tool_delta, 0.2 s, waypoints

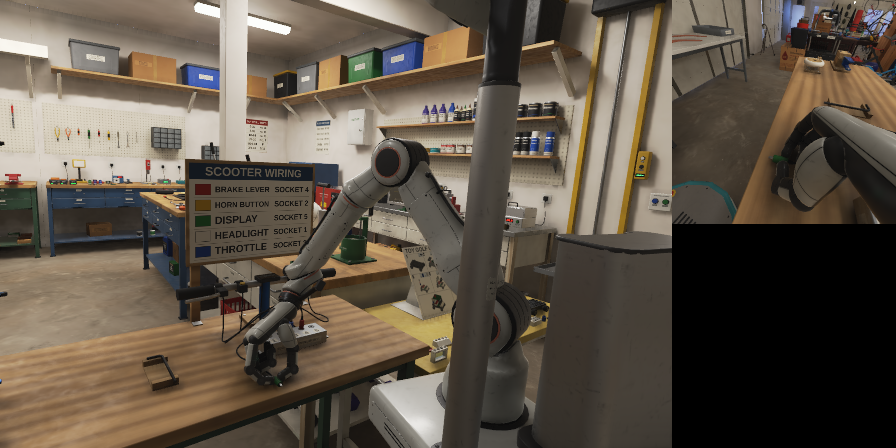R -113 525 854, 25 89 -39, -87 3 -50, 0, tips 25 52 154, 26 80 155, 9 62 95, -14 57 85, -30 57 77. Camera 522, 1 16 99, 100 -5 0

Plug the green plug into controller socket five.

R503499497500500500500t500504499i500495499m500500496r500501497l500501497
